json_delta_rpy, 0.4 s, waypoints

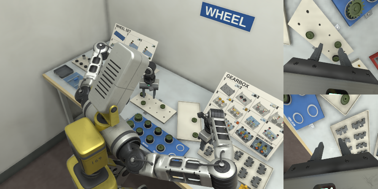R 416 -265 121, 0 0 -100, 100 5 0, 48. L 423 194 94, 0 -1 -100, -72 70 -1, 51. Base. Camera -215 -588 1045, 44 59 -68, 80 -59 0

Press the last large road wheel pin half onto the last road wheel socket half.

{"right": {"position": {"x": 0.2, "y": 0.2, "z": 0.1}}, "left": {"position": {"x": 24.7, "y": 91.5, "z": -12.0}, "rotation": {"roll": 0.2, "pitch": 0.0, "yaw": 0.1}}}
